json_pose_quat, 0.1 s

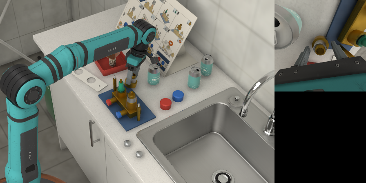R 547 327 43, -21 -12 -97, -53 -82 22, 66. Camera 318 -1035 1335, 13 70 -71, 99 -17 2
{"arm": {"position": [0.547, 0.327, 0.043], "rotation": [0.090, 0.949, -0.290, -0.084], "gripper": 0.066}}

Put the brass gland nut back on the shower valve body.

{"arm": {"position": [0.543, 0.325, 0.028]}}
